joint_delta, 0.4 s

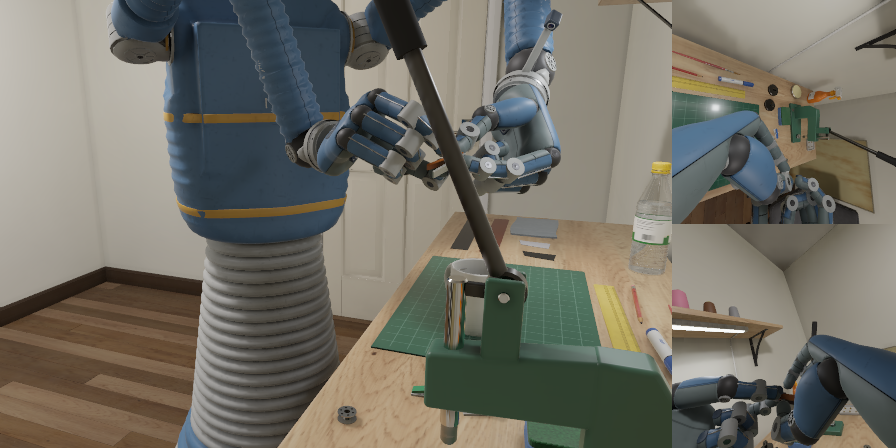R joints 115 -10 25 107 13 89 27, 788 42 252, 77 52 -37, 63 -52 57, 13, tips 29 47 176, 31 103 179, 11 70 119, -19 65 106. L joints 125 22 19 99 -92 24 156, 787 71 260, 13 -98 -12, -67 -18 72, 0, tips 27 -62 196, 30 -89 198, 11 -71 102, -18 -68 90. Torso joints 341. Camera 1374 -383 344, -89 39 -24, 40 91 0

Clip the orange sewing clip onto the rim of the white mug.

R523527483579479544523501t500500500i500500500m500500500r500500501 L502501505505520487477500t502484494i502515495m500500500r500500500
